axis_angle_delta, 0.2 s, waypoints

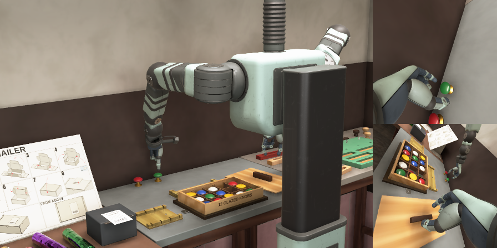R 324 -268 911, 0 0 -100, 62 79 0, 23, tips 13 14 105, 13 64 105, 6 37 62, -8 34 56. L 627 61 854, -1 0 -100, -85 52 1, 29, tips 12 -10 105, 13 -68 105, 5 -36 62, -8 -34 55. Base. Camera -992 1035 1451, 80 -55 -22, -57 -82 -3

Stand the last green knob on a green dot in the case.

right position: 0.1 -0.1 0.0; rotation: -0.85 0.51 -0.09 0.2; thumb: 0.0 0.0 0.0; middle: 0.0 0.0 0.0; ring: 0.0 0.0 0.0
left position: 1.5 -0.7 -1.2; rotation: -0.24 -0.39 0.89 1.3; gripper: 3.0; thumb: 0.0 0.0 0.0; index: 0.0 0.0 0.0; middle: 0.0 0.0 0.0; ring: 0.0 0.0 0.0
base: 0.0 0.0 0.0
